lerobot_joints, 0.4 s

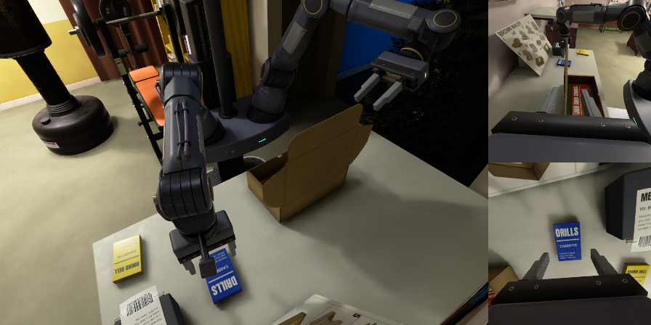R joints -9 55 -41 42 13 84 -13, 634 -312 94, 0 0 -100, -5 -100 0, 81. L joints -19 34 -48 67 65 100 72, 547 157 280, 8 -88 -47, -100 -8 -3, 44. Torso joints 361. Base. Camera 905 -318 611, -67 26 -69, 44 89 -9
{"right_j1.pos": -9.1, "right_j2.pos": 55.1, "right_j3.pos": -40.8, "right_j4.pos": 42.5, "right_j5.pos": 13.5, "right_j6.pos": 84.4, "right_j7.pos": -13.4, "right_grip.pos": 74, "left_j1.pos": -19.5, "left_j2.pos": 34.1, "left_j3.pos": -47.7, "left_j4.pos": 67.0, "left_j5.pos": 65.0, "left_j6.pos": 99.6, "left_j7.pos": 71.9, "left_grip.pos": 40, "t1.pos": 361.3, "forward.pos": 0.0, "left.pos": 0.0, "turn_left.pos": 0.0}

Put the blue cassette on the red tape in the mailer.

{"right_j1.pos": -8.9, "right_j2.pos": 56.7, "right_j3.pos": -40.0, "right_j4.pos": 46.8, "right_j5.pos": 13.7, "right_j6.pos": 78.6, "right_j7.pos": -13.7, "right_grip.pos": 69, "left_j1.pos": -19.4, "left_j2.pos": 34.1, "left_j3.pos": -47.7, "left_j4.pos": 67.0, "left_j5.pos": 65.0, "left_j6.pos": 99.6, "left_j7.pos": 71.9, "left_grip.pos": 40, "t1.pos": 361.3, "forward.pos": 0.0, "left.pos": 0.1, "turn_left.pos": 0.0}
